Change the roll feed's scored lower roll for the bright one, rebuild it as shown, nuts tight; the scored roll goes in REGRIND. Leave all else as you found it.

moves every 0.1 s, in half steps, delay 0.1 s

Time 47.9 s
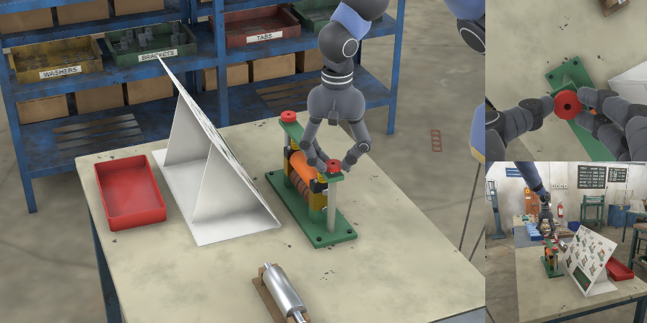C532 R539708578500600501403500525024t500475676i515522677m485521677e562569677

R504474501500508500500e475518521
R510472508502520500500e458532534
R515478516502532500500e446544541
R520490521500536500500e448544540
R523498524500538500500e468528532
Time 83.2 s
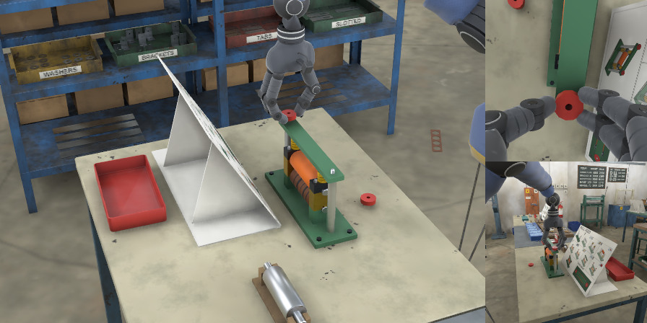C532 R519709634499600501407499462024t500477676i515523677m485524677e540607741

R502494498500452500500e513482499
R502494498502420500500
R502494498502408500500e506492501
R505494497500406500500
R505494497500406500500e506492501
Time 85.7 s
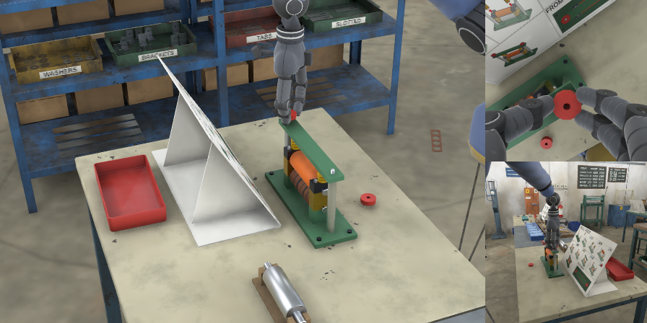C532 R519709634498600500505500600024t500475676i515521677m485521677e550592737

R508496502500404498500e507492497
R508496502500406498500e509490498
R508496502502406500500e507490497
R508496502502406500500e507492495
R508496502502406500500i500479492m500479492e507490497
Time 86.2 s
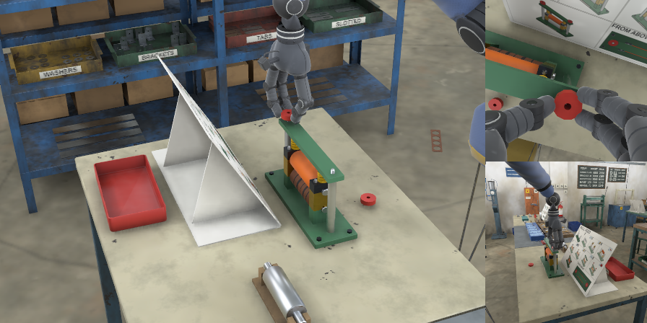C532 R519709634499600500425499566023t500477676i515523678m485522678e552588735

R506496501502406500500e507490497
R506496501500410498500
R504496501500442498500
R504496501500478500500
hold
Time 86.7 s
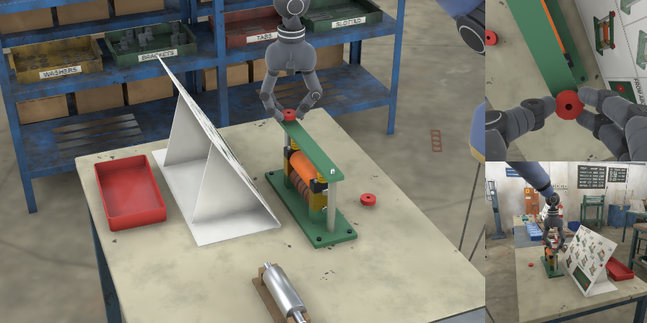C532 R519709634499600500400499510023t500477676i515523678m485523678e554586735

hold
Rt500523490i500482493m500482493
R504494499t500509497i500493498m500493498e491512504
R504492499t500499500i500501500m500501500e488514506
R504492501500508498500t500498500i500502500m500501500
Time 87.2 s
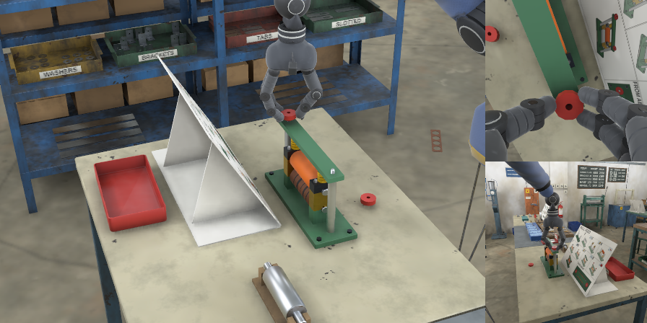C532 R519708634499600500400499510027t500476676i515525678m485525678e553587735

R504494501500542500500t500497500i500502500m500502500
R502496498500576500500t500496500i500503500m500503500
R502496498500592500500t500493500i500506500m500506500e488516506
R502498500500594500500i500506499
R504498499500594500500i500503499e490516508
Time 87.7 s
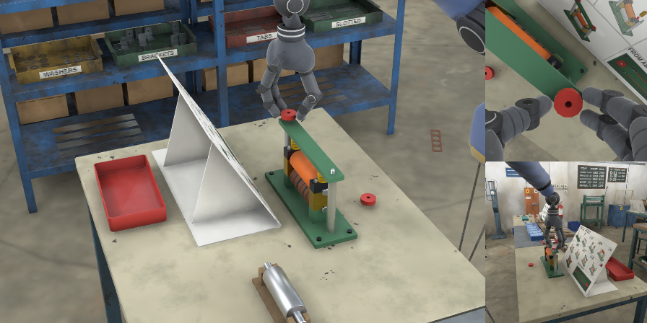C532 R519708634499600501427499568040t500469676i515531678m485531678e551590736

R502498498498594500500i500501500m500501500
R502498498498594500500e488516508
R502498500500594500500
R504498499500594500500
R504498499500594502500e490518506
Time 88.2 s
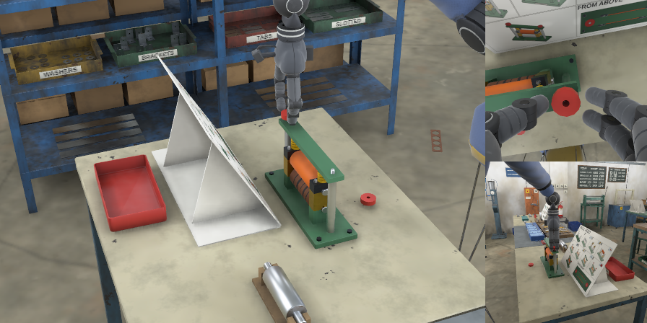C532 R519708634499600500509500600042t500467676i515532678m485532678e548594738

R502498500500594502500
R502496498500594500500e490514506
R502498498498594500500
R502498498498594500500e490514506
R502498500500594500500
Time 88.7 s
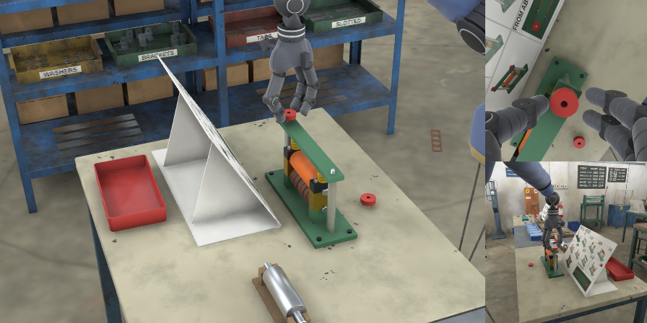C532 R519708634499600500588501547042t500467676i515532678m485532678e546598739

R502496498500594500500e491512502
R504498499500594500500
R504498499500594500500e490516506
R502498498498594500500
R502498498498594500500e492514506
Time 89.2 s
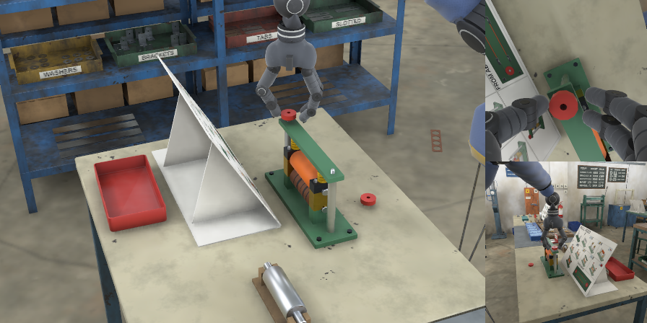C532 R519708634499600500592501460042t500467676i515532678m485532678e544601740

R502498500500594500500
R504496499500594500500e491512504
R504498499500594500500
R502498500500594500500e492514506
R502498500498594500500
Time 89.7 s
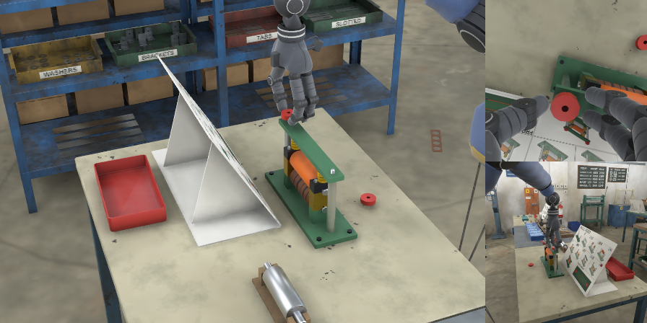C532 R519709634499600501526501403042t500467676i515532678m485532678e542603740

R502496498498594500500e494514507
R502498498500594500500
R502496498500594502500e493512503
R502498498500594502500
R504498499498594500500e493512505
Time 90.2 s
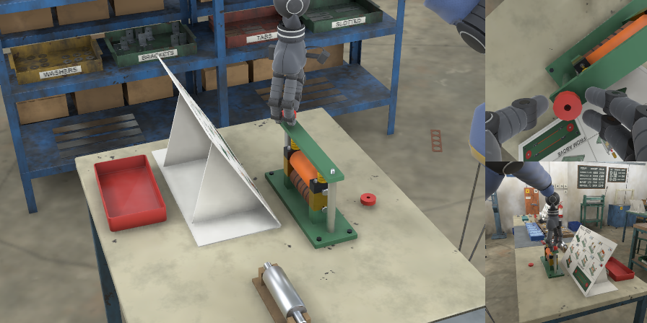C532 R519708634499600501447500415042t500467676i515532678m485532678e540606740

R504498499498594500500
R502496500498592500500e495512505
R502498500500562500500
R502498498500524500500
hold
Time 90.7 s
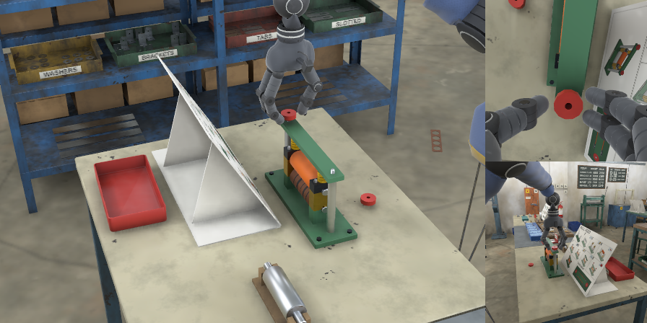C532 R519709634499600501407499464042t500467676i515532678m485532678e539607741

hold
R504496501t500502501i500497500m500497500
Rt500510501i500489500m500488500
Rt500512500i500488500m500488500e508492502
Rt500506498i500495498m500494498
Rt500514494i500489496m500488495
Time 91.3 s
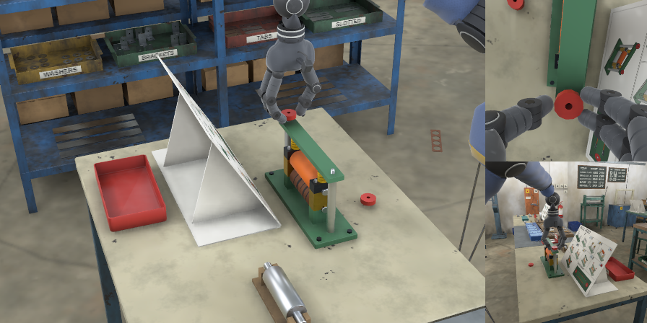C532 R519709634499600500407499463027t500475677i515525679m485524679e540606741

Rt500524488i500481492m500480491
Rt500528487i500477492m500477491
Rm500476491
R502494498500498500500i500477492
R504496499500470500500e511482498
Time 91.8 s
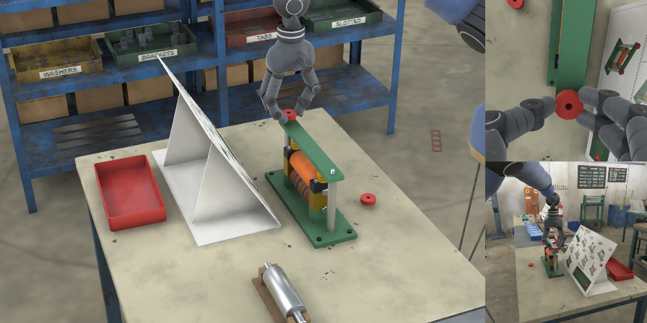C532 R519709634499600500407499463024t500477675i515523677m485523677e540606741

R504496499502436500500
R504494499502418500500e509488498
R505494497500410500500
R505496497500406500500e506494501
R507496497502404500500
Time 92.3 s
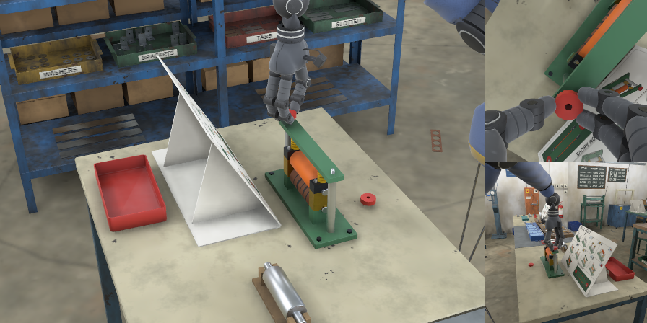C532 R519709635499600500466500406024t500477675i515523677m485523678e543601740

R507494497502404500500e505490497
R507494497502406500500
R509496498502410500500
R509496498502408500500
R509494498502406498500
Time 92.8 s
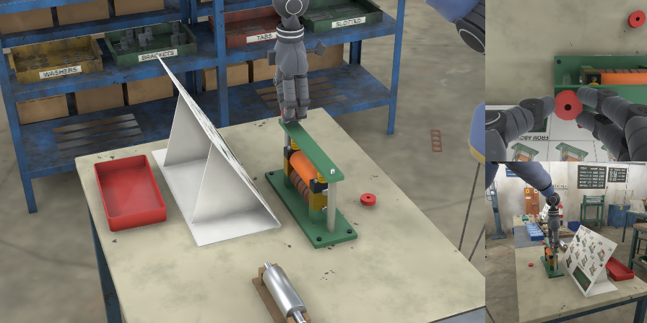C532 R518709634498600500543501410024t500476676i515522677m485522677e544599740

R511496498502406498500
R511496498502406500500e504496499
R510496500502404500500t500529487i500481492m500480492e508490500
R510496500502404500500e506492499
R510496500502406500500e506494501
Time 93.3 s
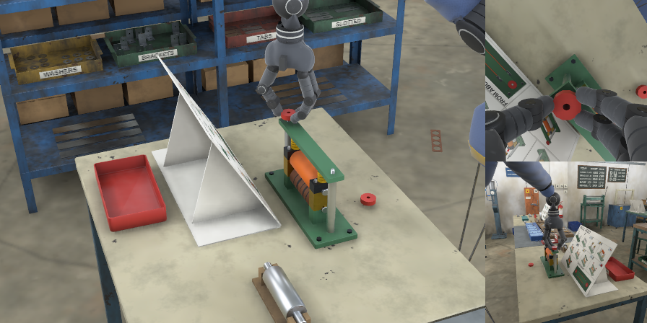C532 R518709634498600500599502486024t500474676i515520677m485521677e546597739

R510496500502406498500e506492501
R510496500502406498500e506492499
R510496502502406500500e506494501
R510496502500404500500e506494501
R508496502502404498500e504492499
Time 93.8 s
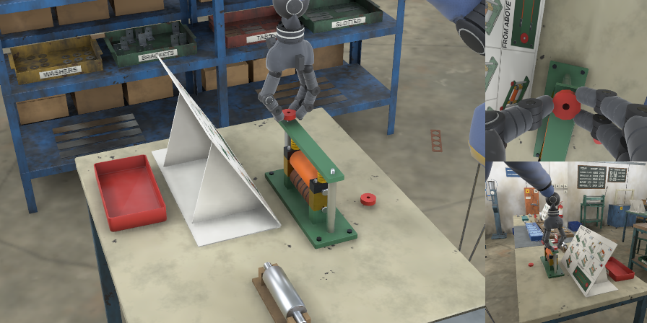C532 R519709634499600500579501562024t500474676i515520677m485520677e548594738

R508496502502406500500e505492497
R508496502502406500500e506492499
R508496502502406500500e507492497
R508496502502406498500e507492497
R508496502502406498500t500531486m500482493e507490497
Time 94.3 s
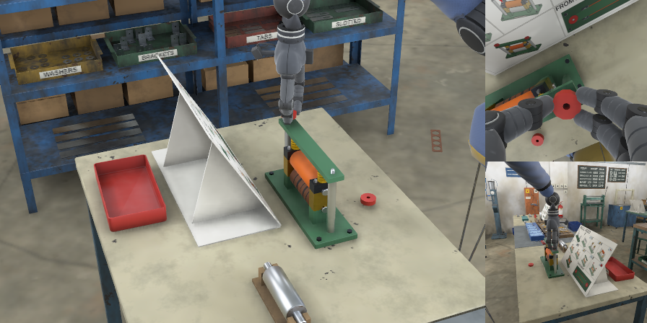C532 R519708634499600500492499600024t500475676i515521677m485520677e551590736

R506496501502406498500e507490497
R506496501502406500500e500502502
R506498501500412500500
R506498501500442498500t500529487m500479492
R506498501502476498500
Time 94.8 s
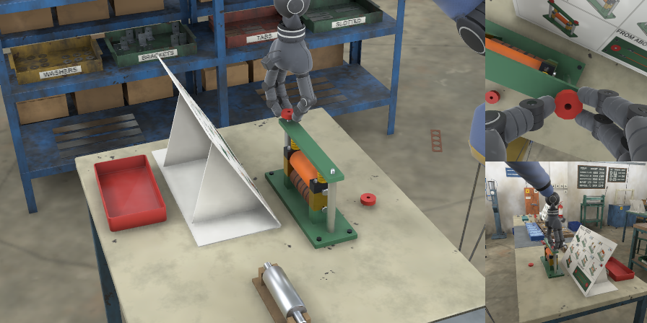C532 R519708634499600500429499571023t500476675i515522677m485522678e552589736

hold
R504498501500500500500
hold
R505488503500504500500e494508507
R506476501500506500500e493512511
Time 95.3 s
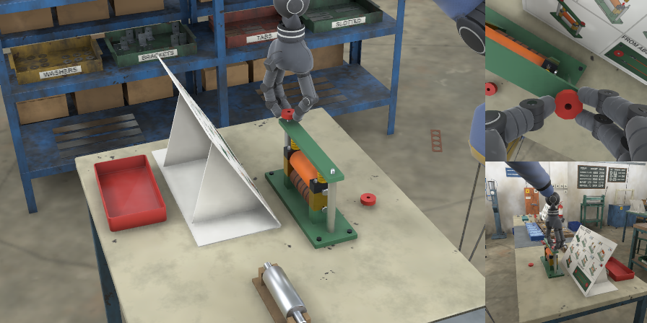C532 R519707634499600500430499571023t500477675i515523677m485522678e552589736

R513472505500516500500e491522521
R523476509500528500500e495522523
R529488515500534500500
R533498516500536500500
R537504517500536500500
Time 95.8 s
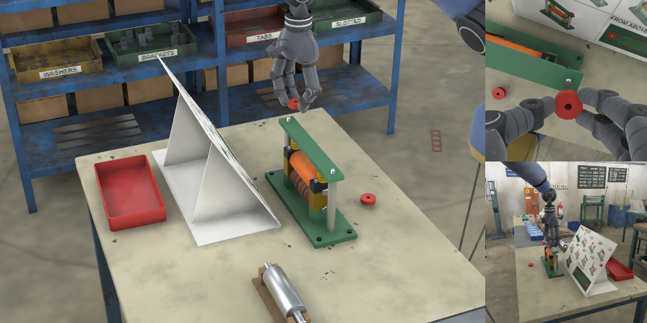C532 R525704637499600500449499586023t500477675i515523677m485522678e552593743

R535506516500536500500
R535510516500536498500
R535512516500536498500e502512519
R532516513500536500500e500510516
R530520511500536500500
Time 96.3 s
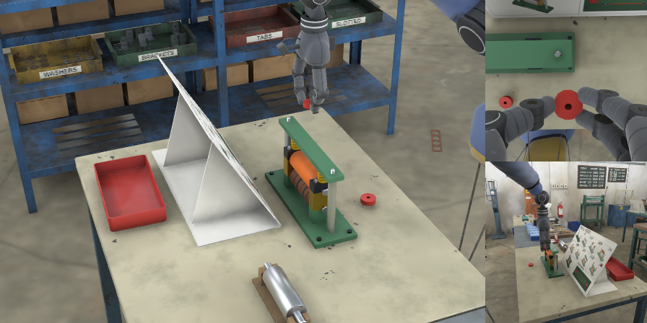C532 R534707642499600500482500598023t500477675i515523677m485522678e552596748

R526524512500536498500
R524526512500534498500
R526526512500534500500e485534519
R526528510500536500500e475548521
R524528512500536500500e477546519
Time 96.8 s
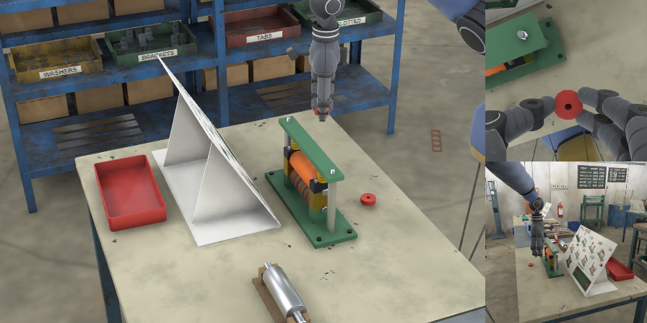C532 R540715645499600500516500599023t500477675i515523677m485522678e548603752

R522528511500536500500e486530515
R521530507500536500500e489522512
R519532506500536500500e488522508
R515534505500534500500e488524508
R513534505500534500500e486524507
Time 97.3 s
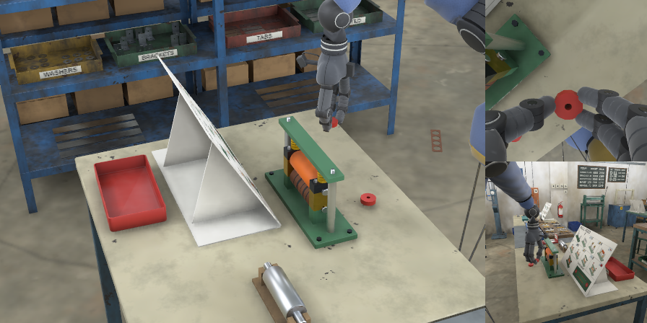C532 R545726648499600501551500586023t500477675i515523677m485522678e545609753

R512534503500536500500e484524507
R510534502500536500500t500527488i500479492m500478491e485522503
R510534502500536500500e487522503
R510534502498536500500e489524504
R508534502498534502500
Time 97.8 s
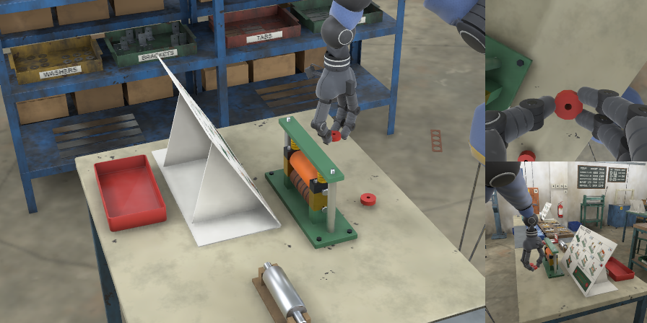C532 R547735649500600501575500566024t500476675i515522677m485522678e541614752

R508536502500534502500
R508536502500536500500
R506534501500536500500
R506536501500530500500e479538501
R504536501500524500500e476552507
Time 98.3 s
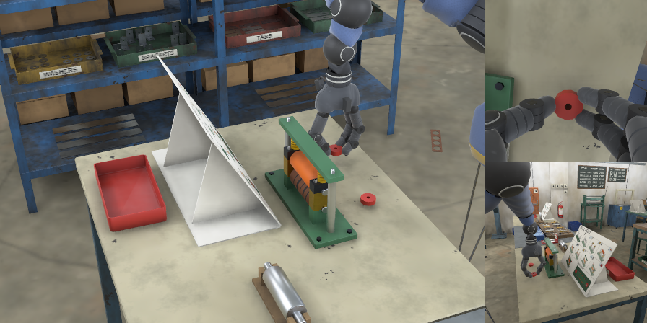C532 R548747650499600501593500536024t500476675i515522677m485522678e536620749

R502528500500514500500e479548510
R502518500500504502500e488530508
R504508499e497512505
hold
hold
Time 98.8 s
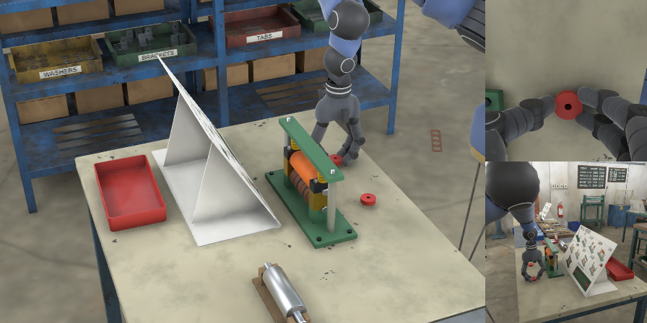C532 R548751650499600501594501533023t500476675i515522677m485522678e533626749

hold
R500498498t500517494i500487496m500486495
Rt500503499i500498499m500497499
Rt500499500i500501500m500501500
Rt500498500i500502500m500502500
Rt500497500i500503500m500503500
